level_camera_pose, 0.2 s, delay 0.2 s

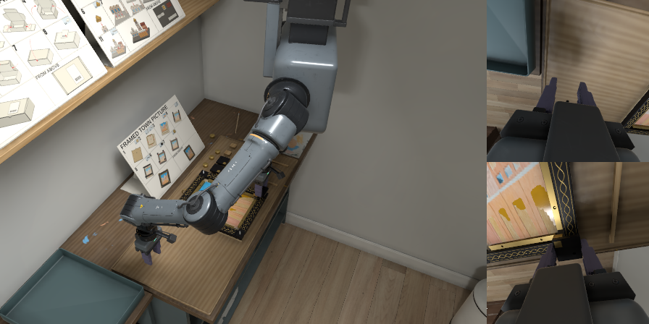R 101 1299 1246, 0 100 0, 43 0 90, 49. L -298 1265 880, 0 100 0, 43 0 90, 42. Base. Camera 1370, 1 68 74, 100 -2 0
R525825562500600500543500590049 L425816470500600500543500590042 B500500500

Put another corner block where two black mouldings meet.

R525828562500600501543500590039 L426816470
